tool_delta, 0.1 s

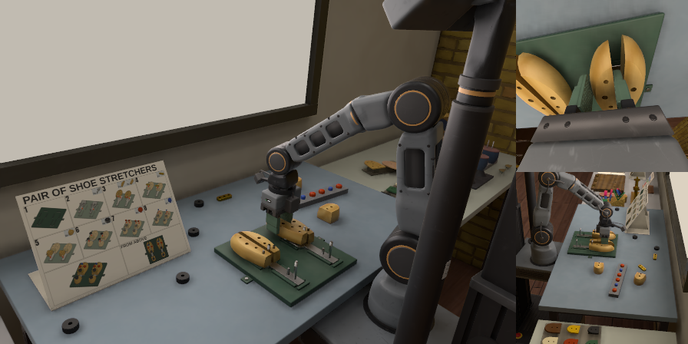R 85 548 931, 0 100 1, 71 0 71, 35. Base. Camera 600, 2 40 92, 100 -5 0

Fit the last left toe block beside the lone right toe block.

R500500508500500500489
